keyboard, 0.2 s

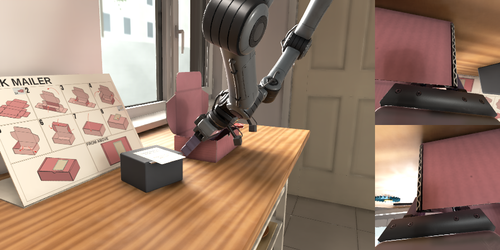R 105 261 1104, -58 75 32, -44 4 -90, 54. L 8 261 905, -61 75 26, -45 -5 -89, 40. Base. Camera 1034, 0 20 98, 100 0 0

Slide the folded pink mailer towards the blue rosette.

R> z40
